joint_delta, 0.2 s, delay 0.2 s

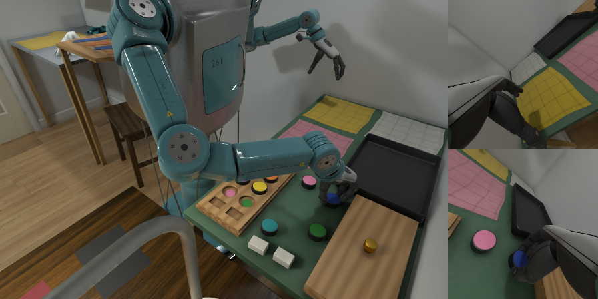R joints 55 29 -65 84 57 -50 -6, 534 -81 20, 0 0 -100, 61 79 0, 35, tips 15 21 124, 22 71 126, 4 71 125. L joints -24 40 45 130 57 -78 0, 333 460 144, 0 0 -100, -100 0 0, 96, tips 15 12 123, 21 -106 124, 4 -106 125. Torso joints 291. Base. Camera 554 -647 552, -43 67 -60, 84 54 -1

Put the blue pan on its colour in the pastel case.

R512511507532501473519485t501512498i500492498m500497499
